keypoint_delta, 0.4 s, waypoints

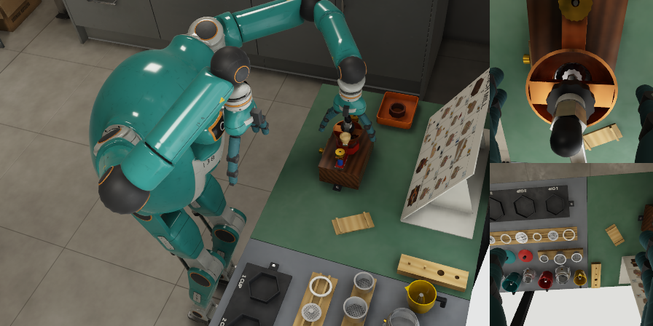R -106 881 795, 1 100 0, 40 0 92, 126, tips 0 -75 146, 12 74 147, -12 74 147. L 149 1206 1139, -3 100 3, 92 4 -40, 126, tips 0 75 146, 12 -74 147, -12 -74 146. Base. Camera 1352, -9 75 65, 99 12 0

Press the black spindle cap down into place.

R500500500 L497529504508495493507506491t500500500i500500500m500500501
